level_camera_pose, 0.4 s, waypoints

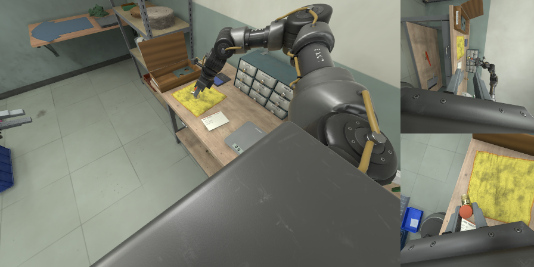R -17 496 604, -39 91 16, 38 0 92, 25. L -601 361 314, 75 27 61, 33 -94 1, 30. Base. Camera 1558, 0 83 56, 100 0 0
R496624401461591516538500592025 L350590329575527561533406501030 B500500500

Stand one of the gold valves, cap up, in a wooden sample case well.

R496624401461591516539500592000 B501500545
